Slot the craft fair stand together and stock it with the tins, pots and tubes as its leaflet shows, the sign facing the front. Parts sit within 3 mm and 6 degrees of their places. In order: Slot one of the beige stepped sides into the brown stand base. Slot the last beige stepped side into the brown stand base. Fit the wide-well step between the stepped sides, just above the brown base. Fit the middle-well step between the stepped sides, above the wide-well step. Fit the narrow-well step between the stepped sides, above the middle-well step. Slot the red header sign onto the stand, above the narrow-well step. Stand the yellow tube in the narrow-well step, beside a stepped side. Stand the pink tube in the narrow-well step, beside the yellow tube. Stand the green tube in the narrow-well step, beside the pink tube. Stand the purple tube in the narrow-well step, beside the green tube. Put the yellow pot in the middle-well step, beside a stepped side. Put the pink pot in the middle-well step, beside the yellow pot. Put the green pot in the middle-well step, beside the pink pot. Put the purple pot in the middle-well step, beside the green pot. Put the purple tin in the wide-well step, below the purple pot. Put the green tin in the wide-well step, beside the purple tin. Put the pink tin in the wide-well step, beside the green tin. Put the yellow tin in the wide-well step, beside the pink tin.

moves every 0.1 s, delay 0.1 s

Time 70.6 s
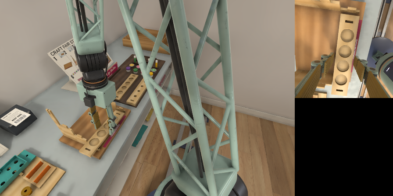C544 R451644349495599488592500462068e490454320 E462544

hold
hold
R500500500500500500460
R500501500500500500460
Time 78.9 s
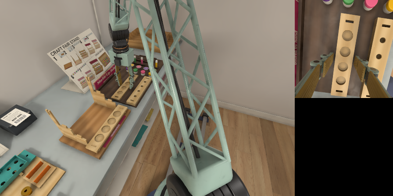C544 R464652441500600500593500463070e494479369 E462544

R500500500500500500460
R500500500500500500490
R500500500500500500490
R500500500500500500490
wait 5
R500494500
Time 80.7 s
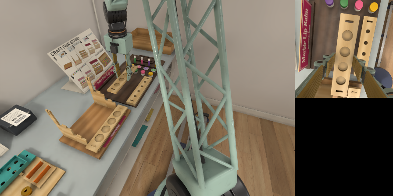C544 R465626429500600502593501462057e501463349 E462544

R495478447
R491486445
R488491444
R484496444
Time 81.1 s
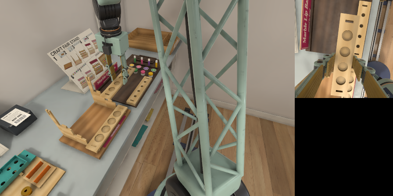C544 R462617407500600503593501462057e504454331 E462544

R482499444497500500500
R478504445
R475507447
R472511450
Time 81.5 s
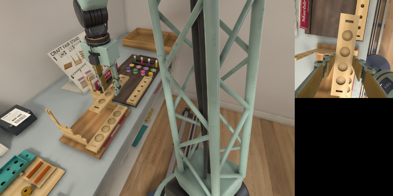C544 R454618384501600502592500462057e503449317 E462544

R471515452
R471519458
R474521465
R482520477
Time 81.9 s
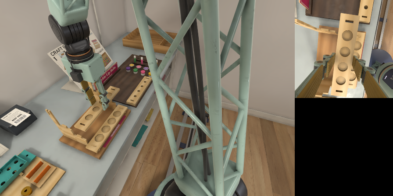C544 R443624366502600502592499462057e496449311 E462544

R490516488
R496509496
hold
hold
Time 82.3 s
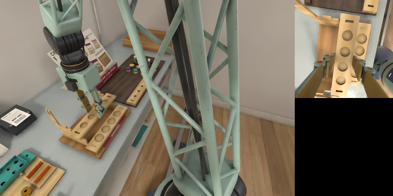C544 R439629361501600500593500462057e491451312 E462544

hold
R500504500
R500507500
R499508500
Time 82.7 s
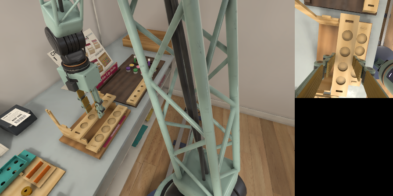C544 R439630362500600500593500462057e491451313 E462544

R500506500
R500507500
R500508500
R500508500
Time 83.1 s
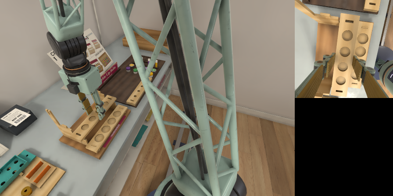C544 R439633361500600500593500462057e489452315 E462544

R500507500
R500505500
hold
hold
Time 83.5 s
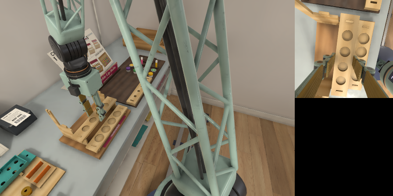C544 R439635362500600500593500462057e487453316 E462544

R500502500500500500510
hold
hold
hold
R500496500
